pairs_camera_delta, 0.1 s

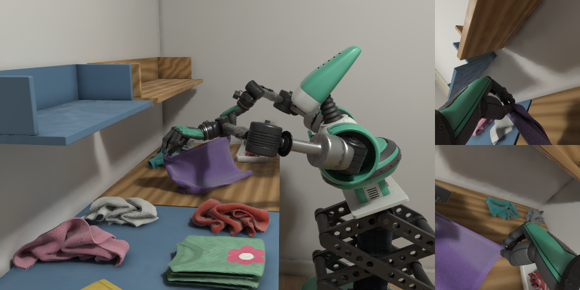R 41 -39 1709, -8 99 11, -80 -13 58, 0, tips 18 40 124, 26 51 126, 6 47 125, -10 43 56, -22 42 51. L -177 23 1445, -62 78 -6, 70 58 41, 0, tips 13 -40 125, 25 -52 126, 6 -53 126, -10 -43 56, -22 -42 51. Base. Camera 511, 0 -97 -23

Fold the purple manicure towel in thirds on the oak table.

R: position x=-19 y=+21 z=+23 rotation rx=+1.0 ry=+1.1 rz=-0.3 thumb thumb_x=+2 thumb_y=+33 thumb_z=-18 index index_x=-8 index_y=-19 index_z=-9 middle middle_x=-2 middle_y=-17 middle_z=-11 ring ring_x=+0 ring_y=+0 ring_z=+0 little little_x=+1 little_y=-1 little_z=+0 | L: position x=-20 y=+17 z=+18 rotation rx=+0.0 ry=+2.9 rz=+0.7 thumb thumb_x=+6 thumb_y=-37 thumb_z=-20 index index_x=-6 index_y=+19 index_z=-9 middle middle_x=-2 middle_y=+18 middle_z=-10 ring ring_x=+0 ring_y=+0 ring_z=+0 little little_x=+0 little_y=+0 little_z=+0 | base forward=+0 left=+0 turn_left=+0.0
